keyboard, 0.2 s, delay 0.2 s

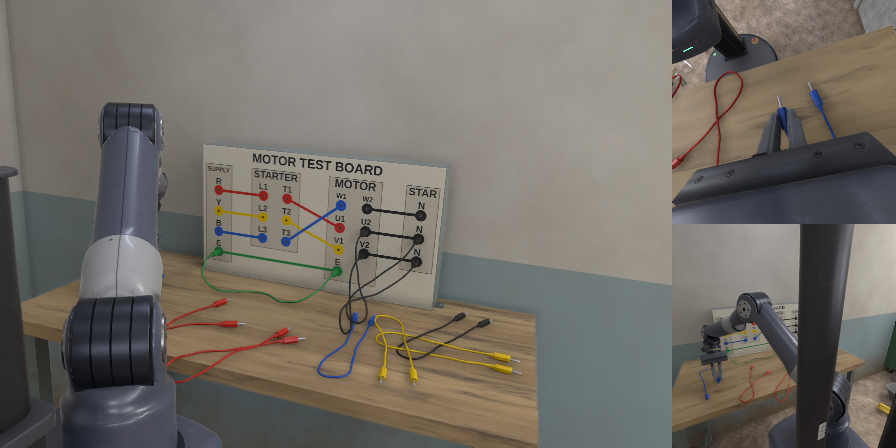R -444 433 1096, -16 87 -48, -95 0 31, 12. Base. Camera 503, 1 25 97, 100 -5 0

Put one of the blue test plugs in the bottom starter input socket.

> d11 r8 w7 e8 x12
